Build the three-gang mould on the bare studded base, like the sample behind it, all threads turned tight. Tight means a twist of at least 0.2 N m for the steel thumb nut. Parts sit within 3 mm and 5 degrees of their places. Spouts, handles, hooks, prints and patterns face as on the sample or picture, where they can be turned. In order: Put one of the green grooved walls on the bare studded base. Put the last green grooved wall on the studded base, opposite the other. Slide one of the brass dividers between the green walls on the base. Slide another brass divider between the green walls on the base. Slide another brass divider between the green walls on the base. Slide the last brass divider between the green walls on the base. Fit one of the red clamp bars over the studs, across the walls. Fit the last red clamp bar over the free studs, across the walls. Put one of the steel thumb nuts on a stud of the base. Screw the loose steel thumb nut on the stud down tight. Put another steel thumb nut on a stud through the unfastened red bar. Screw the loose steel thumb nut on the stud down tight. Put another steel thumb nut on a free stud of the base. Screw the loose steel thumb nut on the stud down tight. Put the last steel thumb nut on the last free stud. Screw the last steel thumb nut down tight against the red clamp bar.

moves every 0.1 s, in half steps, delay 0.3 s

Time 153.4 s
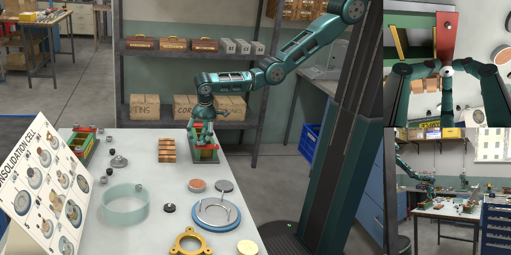C525 R517656541489598481456479413021t500481651i515509651m483510651e579583551

R502500499497622500500t500511495i484491491
R502500499497622500500m516490491
R502500499497622500500
R500500500498622501500
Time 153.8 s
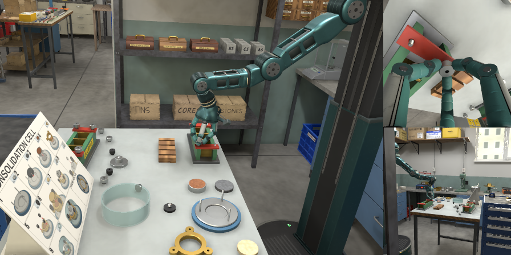C525 R517656541479598496405478479021t500481651i515509651m483510651e576579552

R500500500498622501500
R500500500498622501500
R500500500497622502500
R501500502497622502500
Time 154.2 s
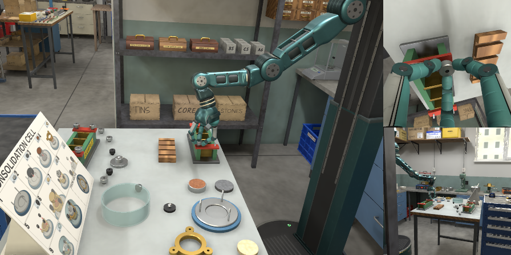C525 R517656541483598514423478560021t500481651i516509651m483510651e577581554

R500500503498622501500
R500500503498622501500
R501500502500622503500i484491491m514492492
R501500504500620503500
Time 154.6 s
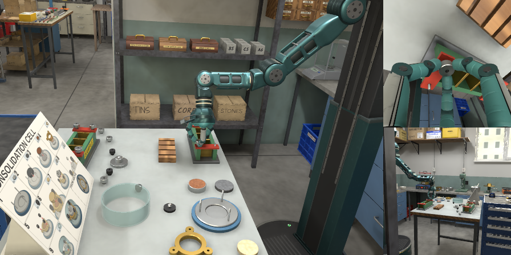C525 R517656541500598521498479598021t500480651i516509651m484509651e582586556

R500500503500614503500t500509496i488493493m511493494
R501500502500576503500t500503499i496498498m504498498
R503500500501524502500t500499500i501500500m499500500
R502500499501458502500t500499500i501501500
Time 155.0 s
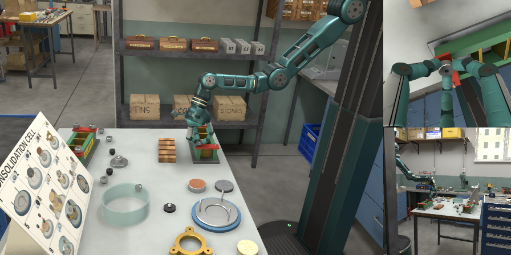C525 R517656542516598514574479564021t500480651i515509651m484509651e586590555

R503500498501406502500t500499500i502501500m499501500
R502500496501382502500t500499499i502501500m498501500
R502500496500378500500t500499499i502501500m497502500
R502498499500378500500t500499499i502501500m498501500
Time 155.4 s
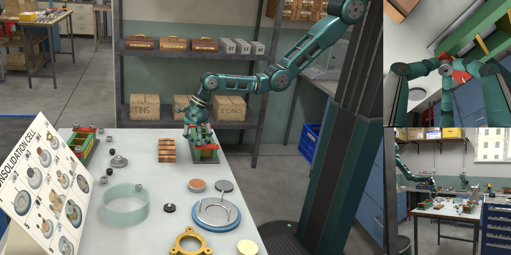C525 R517656542519598510586479547025t500477652i517510652m483510651e587591555

R500498500498378501500t500499500
R500500500500378500500t500501500
R500500500500378500500
R501500502500380500500
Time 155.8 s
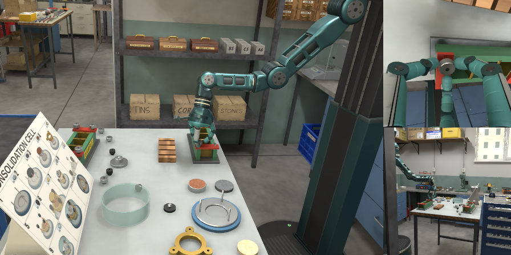C525 R518656541504598521519479596030t500475651i520511652m480511651e584588556

R501500502500380500500t500500501i501501500m499501500
R501498502502378499500t500499501i502501500m498501500
R501498502502378499500t500498501m498501501
R501498502500380500500m498501501
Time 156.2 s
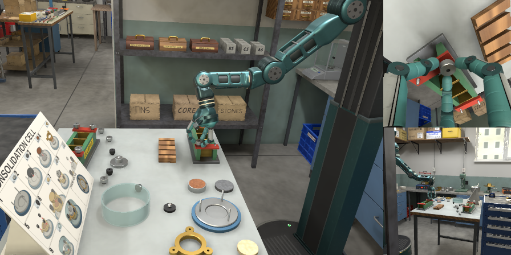C525 R518656542486598516438479575030t500476651i520512652m480511651e579583555

R501500502500378500500i501501501
R498500501500378500500t500499500
R498500501503380500500
R498500501503380500500
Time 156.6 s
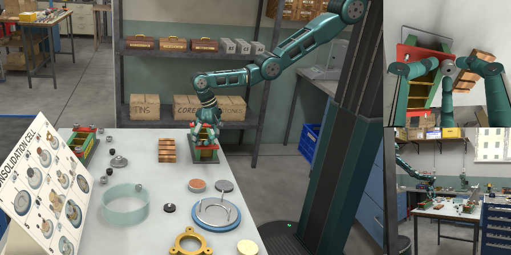C525 R518656542478598500402478499034t500475652i522513652m478513652e576580553

R498500501502378499500
R498500501500378500500
R498500501501378502500
R499500498501378502500
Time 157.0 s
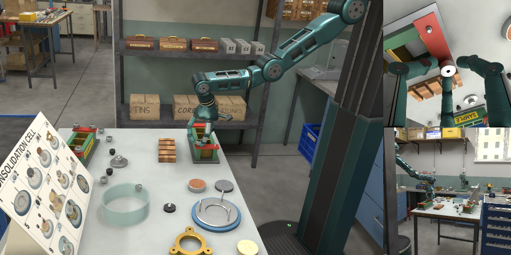C525 R517656542486598484439479424035t500474652i523513653m478513652e578581551

R499500498501378502500
R499500498501380502500
R499500498500380500500t500502500i497498500m502499500
R499500498500380500500t500504500i495497500m504498500
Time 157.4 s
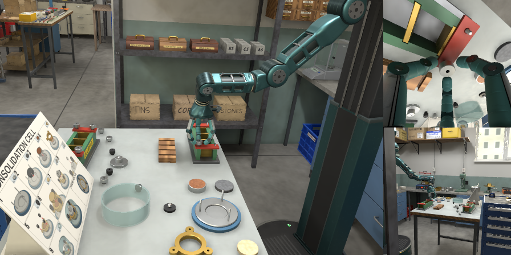C525 R517656542504598479521479405035t500474652i523513653m478513652e582586551

R499500498501388502500t500504500
R498500501501428502500t500504500m504498500
R500500500501472502500t500505498i492495496m507496497
Rt500513494i482490490m517490491
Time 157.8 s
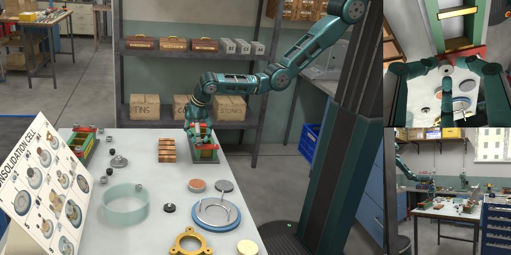C525 R517656541519598490587479456031t500476652i521512653m479512652e586590553

Rt500508496i489494494m511494494
R501500502500510500500t500508497i490494495m510494495
R502500503499550498500t500509496i489493494m511493494
R502500503499594498500t500510496i488493494m512493494
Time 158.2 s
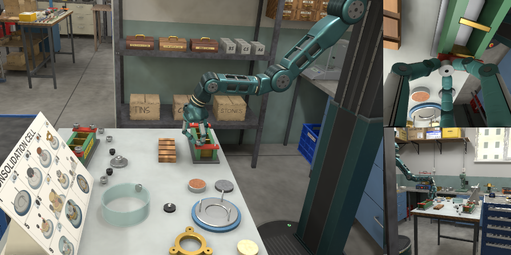C525 R517656542520598497597480486022t500479652i516509651m483510652e587591553

R502500503499616498500
R504500502500622500500t500511495i487492493m514492493
R504500502500622500500t500512495i485491492m515491492
R504500502500622500500t500513494i484491491m516490490
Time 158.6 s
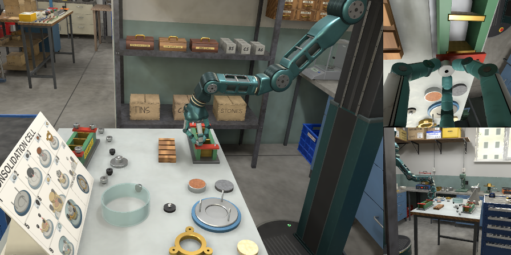C525 R517656542518598490586479454022t500480651i515509651m483510651e586590553

R504500502499620498500m516490491
R504500502499620498500t500512495i485491492m516490491
R504498499499620498500m516490491
R504498499499622498500
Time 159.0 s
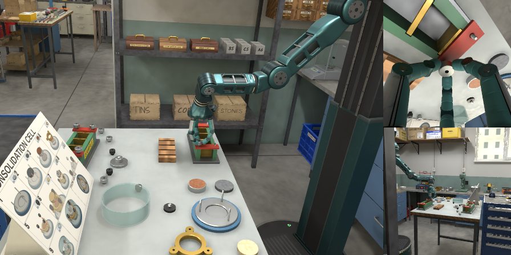C525 R517656542503598479519479404021t500480651i515509651m483510652e583586551

R503500500499620498500
R503500500499620498500t500511495i486492492m515491492
R503500500497622500500t500510495m514491492
R502500499497622500500t500510496
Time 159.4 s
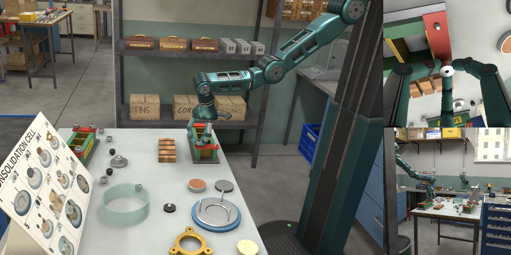C525 R517656541486598484438478425021t500480651i515509651m483510652e578581551

R502500499497622500500t500509496i486492493m514491493
R502498499497622500500m514491493
R502500499497622500500
R500500500498620501500m512492493
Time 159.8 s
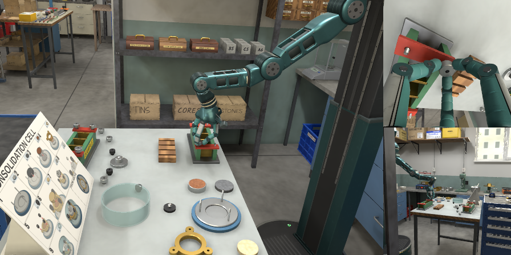C525 R517656541478598501402478500021t500481651i516509652m483510651e576579552

R500500500498622501500i487492493m511493494
R500500500498622501500t500508496i488493493m511493494
R500500500498622501500m510493494
R498500501498622501500m510493494
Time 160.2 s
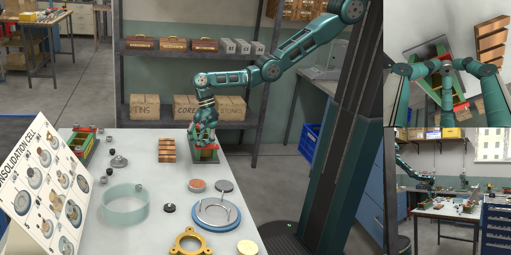C525 R517656541487598517438479575021t500480651i516509652m484509652e578582555

R500500503500622503500t500510496i486492493m512492493
R500500503500622503500t500513495i484490491m515491492
R500500503500622503500t500514494i483490490m516490491
R500500503500614503500t500511495i487492493m512492493
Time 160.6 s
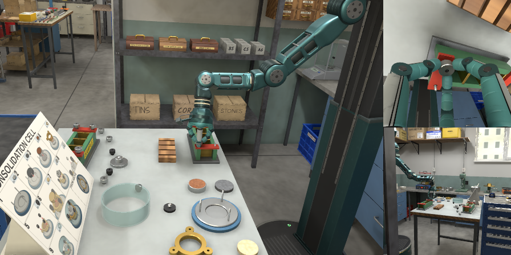C525 R517656541505598521519478596022t500479651i516509651m484509651e583587556

R501498502500574503500t500504499i496497498m504497498
R500498500500522503500t500499500i501500500m499500500
R502500499501458502500t500498500i501501500
R503500498501408502500i502501500m499501500
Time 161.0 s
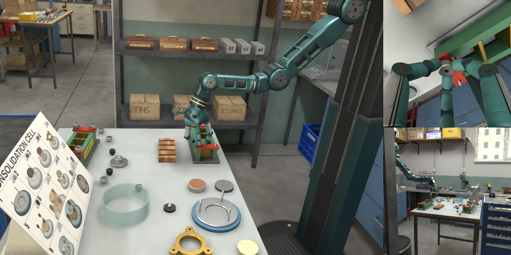C525 R517656542519598510585479548021t500479651i515509651m484509651e586590555

R503500498501382502500t500498500i502501500m498501500
R502500499501378502500t500499499i503501500m497502500
R499498498498378501500t500499499
R499498498498380501500
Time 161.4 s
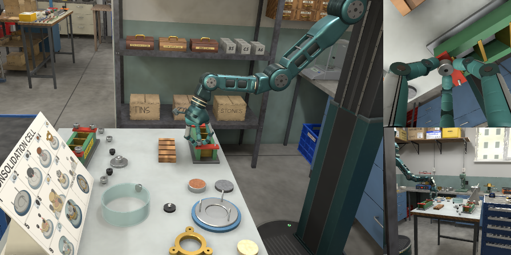C525 R518656542516598514574479564026t500476652i517510652m483510652e586590555

R500500500500380500500t500501500
R501500502500380500500t500500501i502501500m498501500
R503500500500378500500
R503500500500378500500i502501500
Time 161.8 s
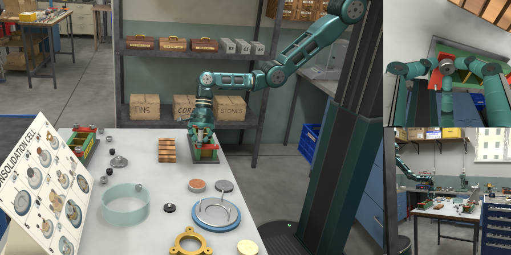C525 R518656541499598521497479598031t500475651i520511652m480512652e583587556

R501498502502380499500t500499500
R500498503502380499500i501501500m499501500
R500500503500380500500m499501501
R501500502500378500500
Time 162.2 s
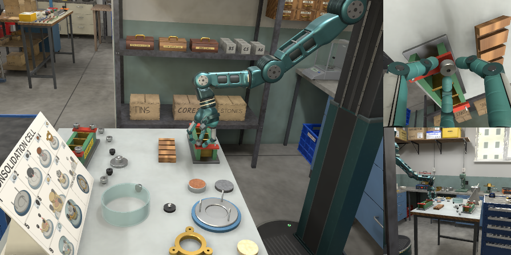C525 R518656542483598512422479559033t500475652i521512652m478512652e578582554

R501500502501378502500i501500501
R498500501501378502500
R498500501503378500500
R497498500502380499500
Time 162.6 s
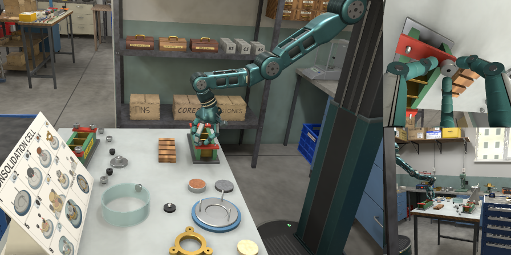C525 R518656542479598495405479478036t500474652i522513652m477513652e576579552

R497500500502380499500
R497500500501380502500
R500502500501378502500
R500500500501378502500
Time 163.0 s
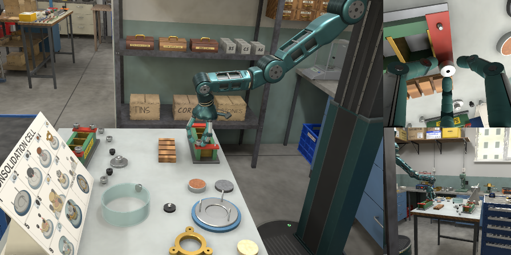C525 R517656542491598481458479412036t500474652i523513653m477513653e578582551

R499500498501380502500
R499500498500380500500t500502501i497498500m503498500
R499500498500380500500t500504501i495497500m505497500
R499500498501388502500t500504500i495497500
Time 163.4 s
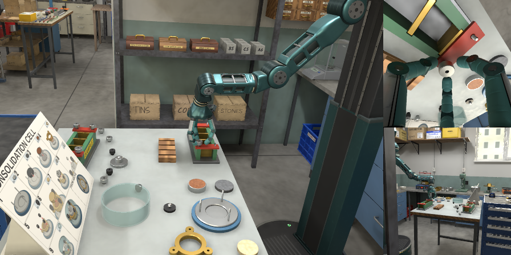C525 R517656542508598481542479412036t500474652i523513653m477513653e584587551

R498500501501428502500t500506500i495497500m505497500
Rt500508497i491495496m508495496
R501500502500496500500t500515493i482489490m518489490
Rt500513494i485491491m516491491
